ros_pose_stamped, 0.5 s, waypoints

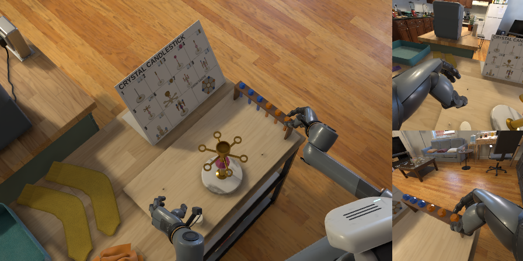R 569 -337 930, 53 38 -76, 44 -89 -14, 10, tips 17 27 123, 25 64 125, 6 43 75, -13 40 67. L 467 188 1013, 47 -46 -76, -69 -72 1, 50, tips 17 -13 124, 27 -79 125, 6 -80 125, -13 -40 67. Camera 67 270 2229, 43 -20 -88, -48 -88 -4
right_pose: {position: {x: 0.5685, y: -0.3367, z: 0.9300}, orientation: {x: -0.918, y: -0.191, z: -0.319, w: 0.141}}
right_gripper: {position: 0.0105}
right_thumb: {thumb_x: 0.0168, thumb_y: 0.0266, thumb_z: 0.1234}
right_index: {index_x: 0.0250, index_y: 0.0636, index_z: 0.1249}
right_middle: {middle_x: 0.0056, middle_y: 0.0434, middle_z: 0.0749}
right_ring: {ring_x: -0.0131, ring_y: 0.0403, ring_z: 0.0667}
left_pose: {position: {x: 0.4672, y: 0.1883, z: 1.0127}, orientation: {x: 0.871, y: -0.346, z: 0.321, w: 0.135}}
left_gripper: {position: 0.0499}
left_thumb: {thumb_x: 0.0170, thumb_y: -0.0132, thumb_z: 0.1236}
left_index: {index_x: 0.0265, index_y: -0.0794, index_z: 0.1247}
left_middle: {middle_x: 0.0056, middle_y: -0.0798, middle_z: 0.1247}
left_ring: {ring_x: -0.0131, ring_y: -0.0404, ring_z: 0.0667}

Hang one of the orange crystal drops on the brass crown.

right_pose: {position: {x: 0.5686, y: -0.3367, z: 0.9387}, orientation: {x: -0.918, y: -0.191, z: -0.319, w: 0.141}}
right_gripper: {position: 0.0000}
right_thumb: {thumb_x: 0.0178, thumb_y: 0.0326, thumb_z: 0.1224}
right_index: {index_x: 0.0250, index_y: 0.0586, index_z: 0.1239}
right_middle: {middle_x: 0.0056, middle_y: 0.0435, middle_z: 0.0696}
right_ring: {ring_x: -0.0132, ring_y: 0.0404, ring_z: 0.0615}
left_gripper: {position: 0.0500}
left_index: {index_x: 0.0261, index_y: -0.0796, index_z: 0.1247}
left_ring: {ring_x: -0.0133, ring_y: -0.0404, ring_z: 0.0668}
